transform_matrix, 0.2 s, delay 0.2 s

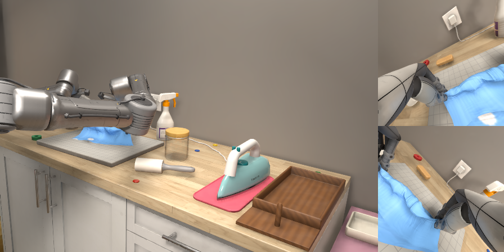R 754 30 74, 1 0 -100, 92 38 1, 0, tips 17 40 135, 23 56 136, 8 55 137, -11 51 131. L 699 243 75, 1 0 -100, -92 -38 -1, 0, tips 17 -44 135, 25 -56 136, 6 -55 135, -11 -51 131. Base. Camera -235 -995 471, 79 56 -25, 59 -81 5
right matrix: -0.381 0.924 0.014 0.754 0.925 0.381 0.002 0.030 -0.003 0.013 -1.000 0.074; gripper: 0.000; thumb: 0.017 0.040 0.135; index: 0.023 0.056 0.136; middle: 0.008 0.055 0.137; ring: -0.011 0.051 0.131
left matrix: 0.381 -0.925 0.009 0.699 -0.925 -0.381 0.002 0.243 0.002 -0.009 -1.000 0.075; gripper: 0.000; thumb: 0.017 -0.044 0.135; index: 0.025 -0.056 0.136; middle: 0.006 -0.055 0.135; ring: -0.011 -0.051 0.131
base: 0.000 0.000 0.000

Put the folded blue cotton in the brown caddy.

right matrix: -0.373 0.928 0.013 0.753 0.928 0.373 0.001 0.029 -0.004 0.012 -1.000 0.078; thumb: 0.022 0.075 0.119; index: 0.021 0.036 0.127; middle: 0.006 0.041 0.130
left matrix: 0.372 -0.928 0.008 0.698 -0.928 -0.372 0.001 0.242 0.002 -0.008 -1.000 0.078; thumb: 0.021 -0.076 0.120; index: 0.020 -0.035 0.126; middle: 0.006 -0.046 0.130
